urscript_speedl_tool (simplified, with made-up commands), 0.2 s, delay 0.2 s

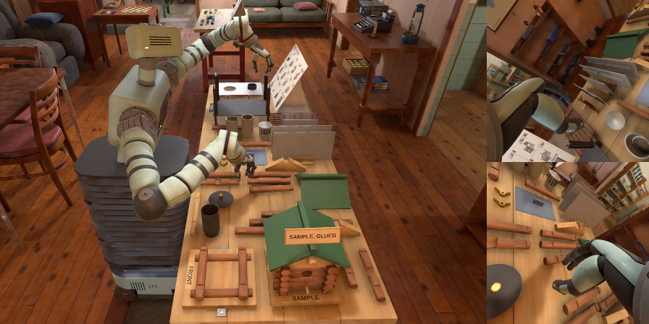R -1 716 927, -6 100 -3, 72 6 69, 30, tips 13 18 104, 18 61 105, 3 61 105. L 79 506 1409, 0 100 0, -97 0 26, 33, tips 13 -17 105, 18 -62 105, 4 -62 105. Base. Camera 836, 0 58 82, 100 0 0

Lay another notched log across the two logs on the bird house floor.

right: speedl(in_tool([0.133, 0.240, 0.024, 0.09, -0.21, -0.58]), a=5)
right: rq_move(160)
right: set_thumb([0.000, 0.000, 0.000])
right: set_index([0.000, 0.000, 0.000])
right: set_middle([0.000, 0.000, 0.000])
left: speedl(in_tool([0.000, 0.000, 0.000, 0.00, 0.00, 0.00]), a=5)
left: rq_move(149)
left: set_thumb([0.000, 0.000, 0.000])
left: set_index([0.000, 0.000, 0.000])
left: set_middle([0.000, 0.000, 0.000])
set_base([0.000, 0.000, 0.00])
